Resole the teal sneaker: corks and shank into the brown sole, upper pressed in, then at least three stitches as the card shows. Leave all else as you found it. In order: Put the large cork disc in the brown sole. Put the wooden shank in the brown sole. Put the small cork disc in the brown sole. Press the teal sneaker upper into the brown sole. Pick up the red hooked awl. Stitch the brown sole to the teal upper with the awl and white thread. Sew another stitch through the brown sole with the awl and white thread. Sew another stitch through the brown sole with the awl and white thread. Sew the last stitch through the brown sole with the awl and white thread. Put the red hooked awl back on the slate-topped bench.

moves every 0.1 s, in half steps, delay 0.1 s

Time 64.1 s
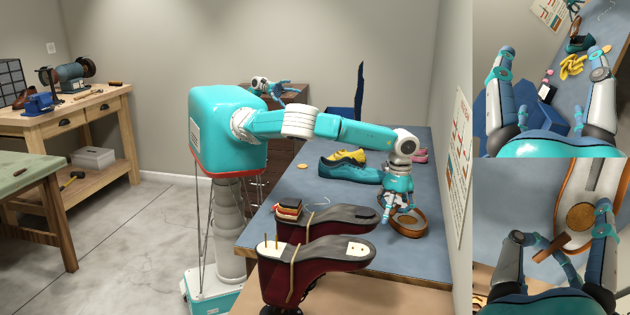C521 R608649512500600500580500440010t500488611i582500619m500512611r413500616e537578513 L549606715559517421420510442126t500573623i573500623m500427623r427500623e477654772

R518498544500464500500
R520498542500464500500
R520496542500464500500
R519498545503464501500
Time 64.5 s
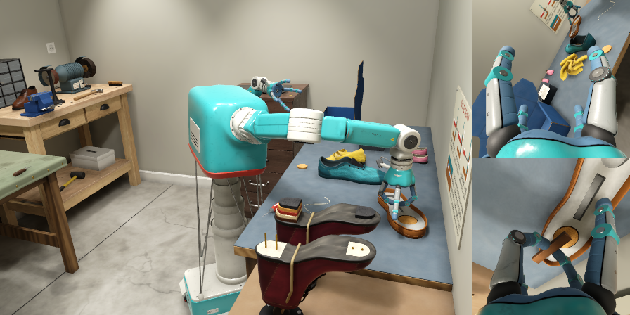C521 R612649521500600500593500464010t500488611i582500619m500512611r413500616e541581514 L549606715559516421420511442126t500573623i573500623m500427623r427500623e477654772

R519498545502464499500
R520498542500464500500
R520500542500462500500
R518504541500466500500
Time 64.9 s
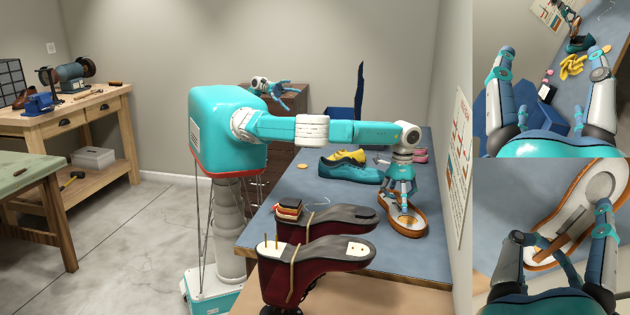C521 R616649531500600500600501490010t500488611i582500619m500512611r413500616e546585516 L549606715559516421420511442126t500573623i573500623m500427623r427500623e477654772

R517518542502480499500
R515528536
R508520522500500500500
R503504508
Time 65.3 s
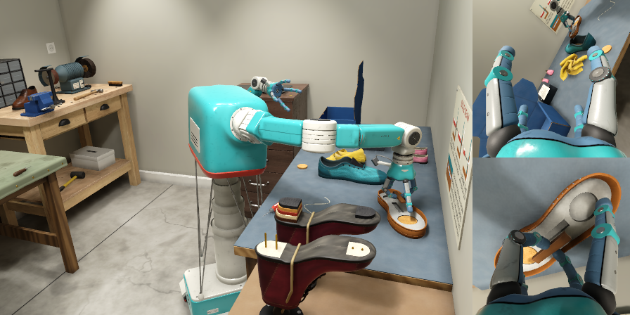C521 R620653539500600501600500503010t500488611i582500619m500512611r413500616e551590518 L549606715559517421420510442126t500573623i573500623m500427623r427500623e477654772

hold
R499498498
hold
hold
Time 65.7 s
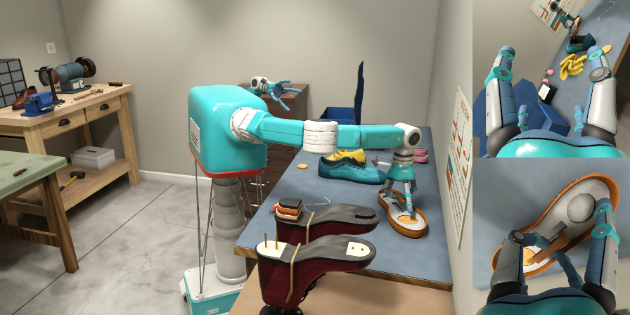C521 R620654539500600500600500503010t500488611i582500619m500512611r413500616e552591519 L549606715559516421420511442126t500573623i573500623m500427623r427500623e477654772

R496508501
R494518502
R496520501e500502500
R497514499e504498502
